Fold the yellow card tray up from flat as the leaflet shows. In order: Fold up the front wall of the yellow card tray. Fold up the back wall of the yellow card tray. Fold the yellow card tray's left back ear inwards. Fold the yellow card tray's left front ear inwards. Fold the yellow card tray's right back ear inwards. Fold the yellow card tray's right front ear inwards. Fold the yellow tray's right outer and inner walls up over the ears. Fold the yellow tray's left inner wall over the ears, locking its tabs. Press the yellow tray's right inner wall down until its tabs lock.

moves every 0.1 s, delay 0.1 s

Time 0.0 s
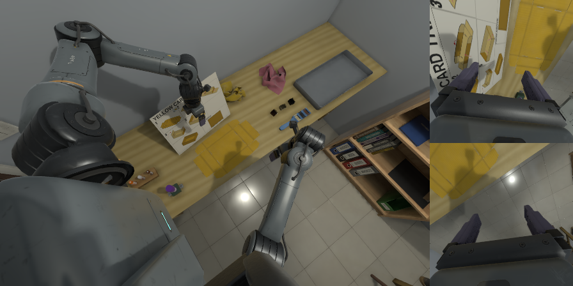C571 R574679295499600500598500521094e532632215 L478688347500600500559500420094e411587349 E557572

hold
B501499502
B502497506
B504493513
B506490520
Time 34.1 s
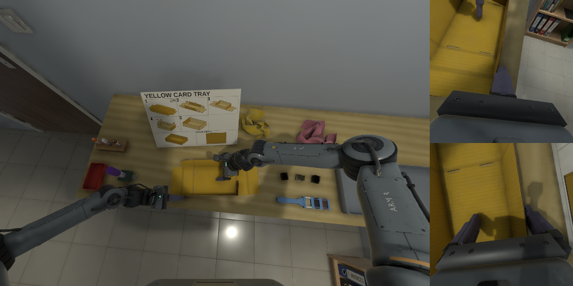C569 R504708297453588503500496600094e592598278 L464705267577564500500500400000e370611225 E500569

L523497525
L529497522
L533499515
L536502505
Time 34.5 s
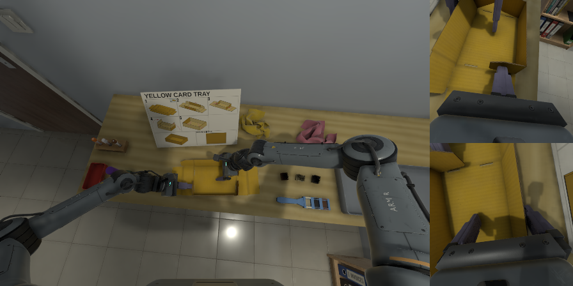C569 R504708297453588503500496600094e592598278 L476704276577564500500500400000e377618233 E500569

L538504489
L537505478
L523503481
L504501494
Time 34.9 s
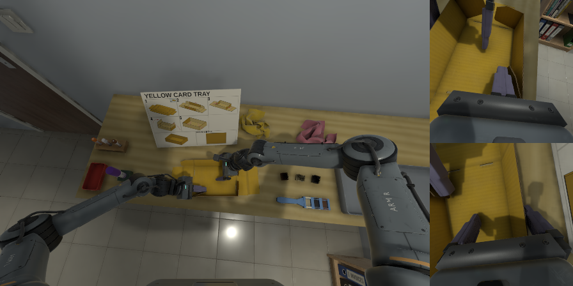C569 R504708297453588503500496600094e592598278 L490706270577564500500499400000e383624233 E500569

L477498511
L456494522
L451488518500498500500
L456484510500496500500
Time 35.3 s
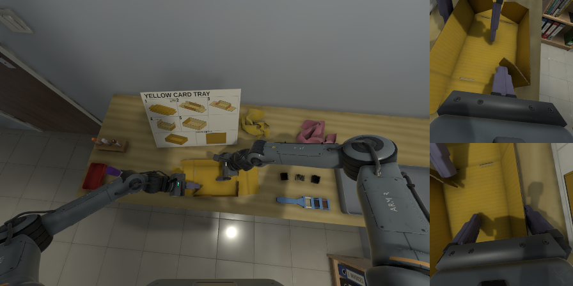C569 R504708297453588503500497600094e592598278 L475703276577564501502500400000e376617232 E500569

L464479521500494500500
L471475542500494500500
L482480557500494500500
L490491561500494500500
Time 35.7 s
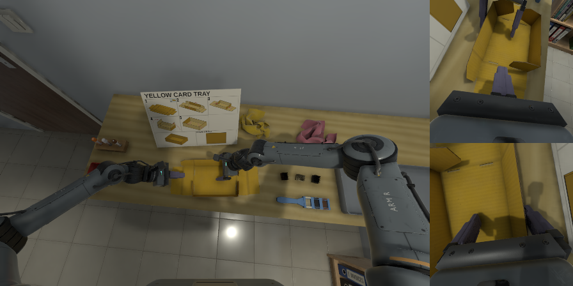C569 R504708297453588503500496600094e592598278 L463694290576564507510500400000e371610232 E500569

L497505560500495500500
L499517553500495500500
L501527530500494500500
L501531504
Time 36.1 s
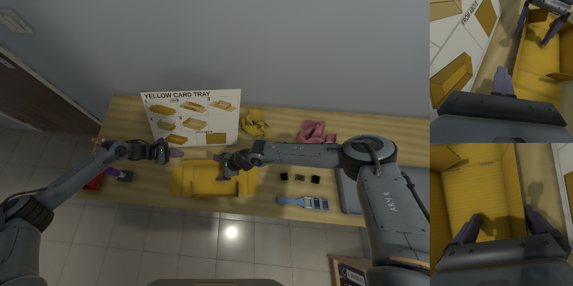C568 R504708297453588503500497600094e592598278 L462700315576564514519500402000e383615246 E500569

L502521473500509501500
L504506453500520501500
L508497457500515500500
L515496466500506500500
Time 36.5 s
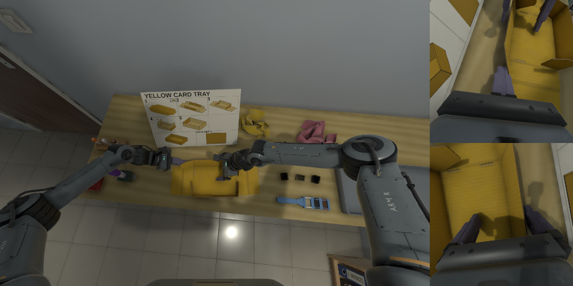C569 R504708297453588503500496600094e592598278 L463705302577564502502500400000e383616246 E500569

L523496473
L529496479
L533499486
L536503494
